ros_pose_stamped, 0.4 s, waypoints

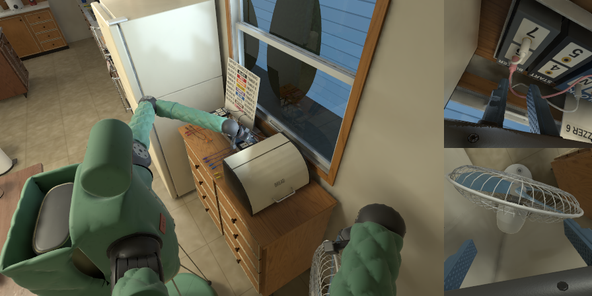R 621 -395 429, 0 0 -100, 0 100 0, 110. L 683 480 127, 62 17 -77, -38 92 -10, 24. Base. Camera 280 -584 1142, 15 72 -68, 95 -29 -9
right_pose: {position: {x: 0.6208, y: -0.3946, z: 0.4288}, orientation: {x: 0.000, y: -1.000, z: 0.000, w: 0.001}}
right_gripper: {position: 0.1100}
left_pose: {position: {x: 0.6826, y: 0.4804, z: 0.1272}, orientation: {x: -0.198, y: 0.919, z: 0.018, w: 0.339}}
left_gripper: {position: 0.0241}
base: {forward: 0.0000, left: 0.0000, turn_left: 0.000}

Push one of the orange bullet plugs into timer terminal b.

right_pose: {position: {x: 0.6214, y: -0.3941, z: 0.4286}, orientation: {x: 0.000, y: -1.000, z: 0.000, w: 0.001}}
left_pose: {position: {x: 0.6447, y: 0.5217, z: 0.1601}, orientation: {x: -0.305, y: 0.922, z: -0.040, w: 0.237}}
